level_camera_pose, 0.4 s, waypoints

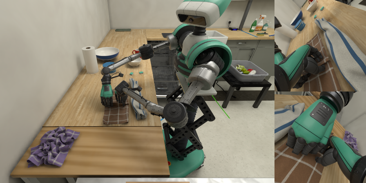R -184 631 760, 1 100 0, 13 0 -99, 20, tips 15 25 125, 21 60 126, 4 61 125, -13 59 122, -28 61 109. L -98 631 773, -6 100 0, 13 1 -99, 22, tips 14 -26 125, 21 -66 125, 4 -60 125, -12 -56 121, -28 -60 109. Base. Camera 1557, -1 57 82, 100 1 0
R454658440501600500513500401020t500500500i500500500m500500500r500500500l500500500 L475658443494600500513501401022t500500500i500500500m500500500r500500500l500500500 B500500500

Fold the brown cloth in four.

R454659440501600501513501401002t500510499i500490499m500492500r500492500l500492500 L475659443495600500513501401005t501489500i500508500m500508500r500509501l500508500
